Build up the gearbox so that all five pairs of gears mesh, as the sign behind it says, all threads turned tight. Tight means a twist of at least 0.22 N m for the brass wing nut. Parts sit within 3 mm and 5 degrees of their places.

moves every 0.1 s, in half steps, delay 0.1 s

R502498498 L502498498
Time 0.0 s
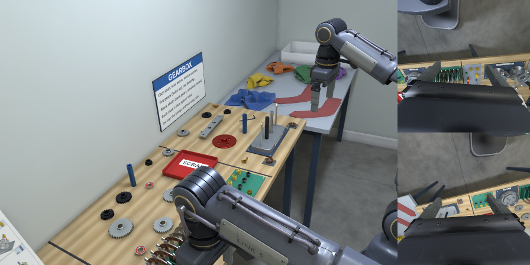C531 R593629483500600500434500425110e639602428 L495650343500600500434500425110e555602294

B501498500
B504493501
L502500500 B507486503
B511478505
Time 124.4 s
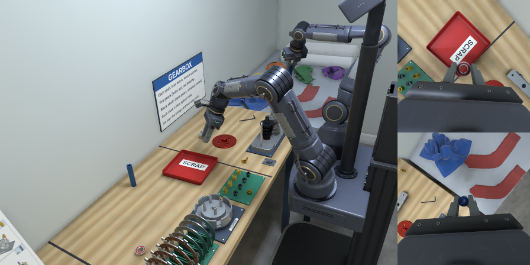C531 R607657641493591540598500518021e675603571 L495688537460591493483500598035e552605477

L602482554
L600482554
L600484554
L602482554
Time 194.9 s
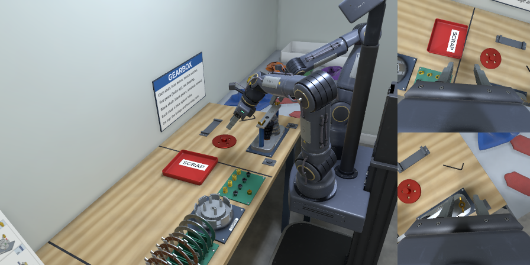C531 R581682599476589540585500552046e669603583 L520671533447583519534500594050e575601450

R528502522473494482500
R535502511471492482500
R540502495471492480500
R540502479473492480500
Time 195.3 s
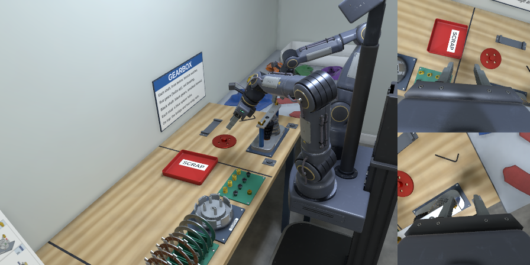C531 R586682604486597520583501556047e669603582 L520671533447583519534500594050e575601450

R531502466473494480500
R521502459477494482500
R507502458487492491500
R491500463496492498500
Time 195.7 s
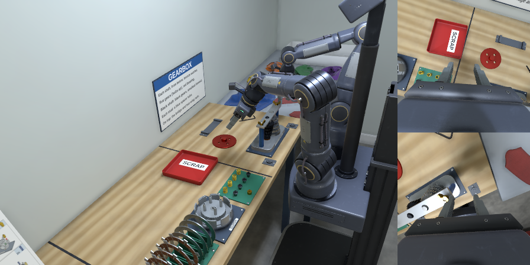C531 R592683599499600502580500559046e667603582 L520671533447583519534500594050e575601450

R478498474500494500500
R467498487500494500500
R462498503500492500500
R463500517500492500500
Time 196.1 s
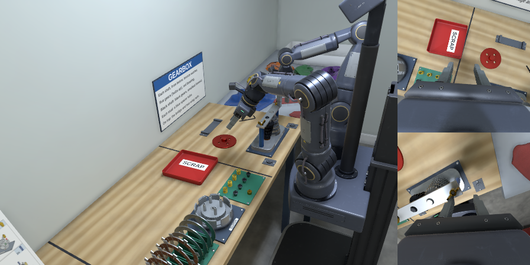C531 R589683594500600500578500563046e663602584 L521671533447583519534500594050e575601450

R468500530500494500500
R479500539502494502500
R495498542502494502500
R509498537500494502500
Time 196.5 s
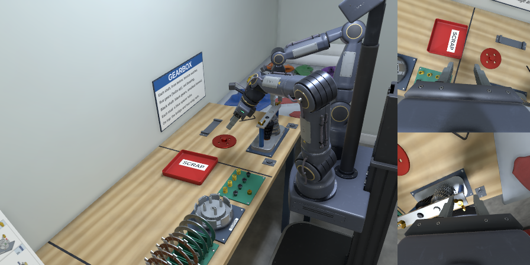C531 R582683599500600500574500567047e655601586 L520671533447583519534500594050e575601450

R524498526500494500500
R533500515502494500500
R540500497502494500500
R539500483500494500500
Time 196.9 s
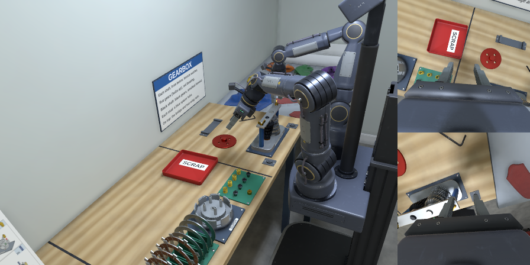C531 R586683605499600500571500571047e660601584 L520671533447583519534500594050e575601450

R534498471500492500500
R523498462500492498500
R507498460500492500500
R493498465500494500500
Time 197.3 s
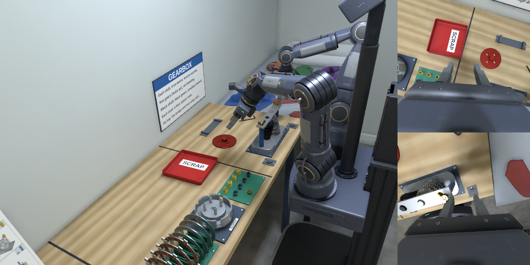C531 R592683599500600500567500574046e665602583 L520671533447583519534500594050e575601450

R478500474500494500500
R467500483498492500500
R458498499498492500500
R459498515500494500500
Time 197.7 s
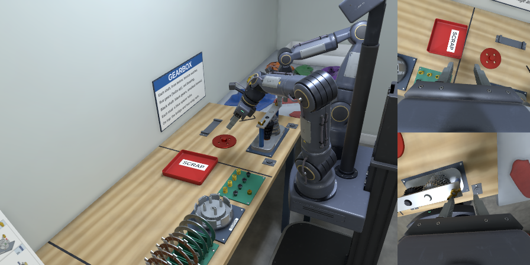C531 R588683595500600500564500577046e662602584 L521671533447583519534500594050e575601450

R466498527500494502500
R477500536500494502500
R493500540500494500500
R507500535502494500500
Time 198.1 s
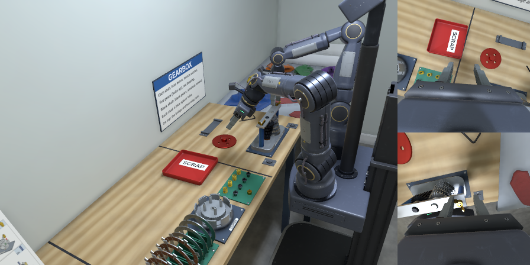C531 R581683600500600500560501580047e655601586 L520671533447583519534500594050e575601450

R522498526502494500500
R533498515500494500500
R542498501500494500500
R543500487500492500500
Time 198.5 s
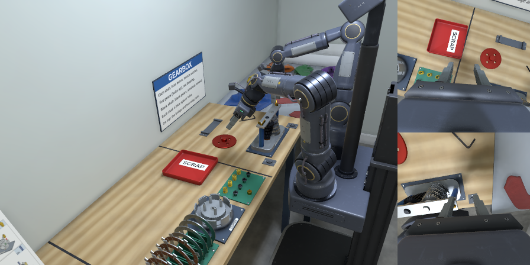C531 R584683605500600500557500582047e656601586 L520671533447583519534500594050e575601450

R536500473500492500500
R525500464500492500500
R509498461500494500500
R493498465500494500500
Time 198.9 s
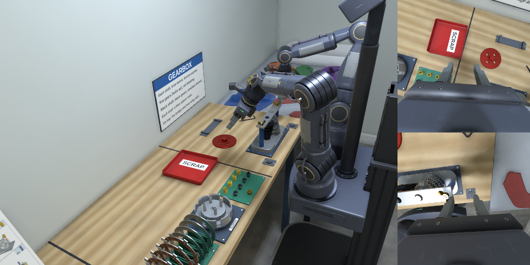C531 R591683600499600500552500585046e664602583 L520671533447583519534500594050e575601450

R476498472500492500500
R465498481500492500500
R460500497500494500500
R459498511500494500500
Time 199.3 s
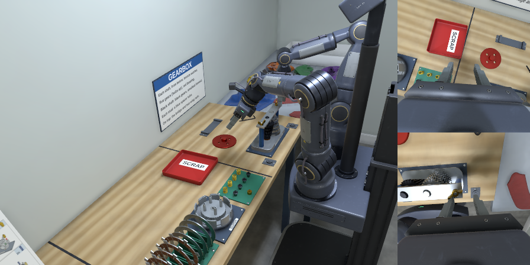C531 R587683596500600500549500587046e661602584 L520671533447583519534500594050e575601450

R462498525500494500500
R473498534500494500500
R491500537500494500500
R508500533500494502500
